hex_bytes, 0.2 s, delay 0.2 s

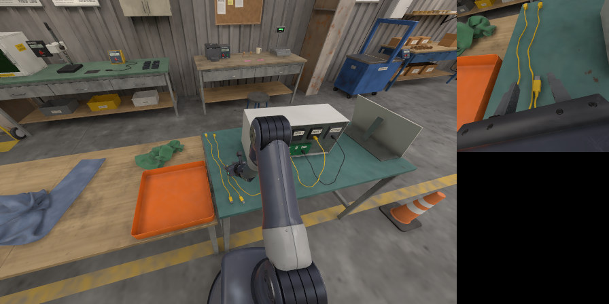R 5 708 599, -42 58 70, 86 -1 52, 52. Base. Head 0 45. Camera 760, 0 70 71, 100 0 0

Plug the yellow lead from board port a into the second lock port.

7FB7FF8028008008007F1800800800800800
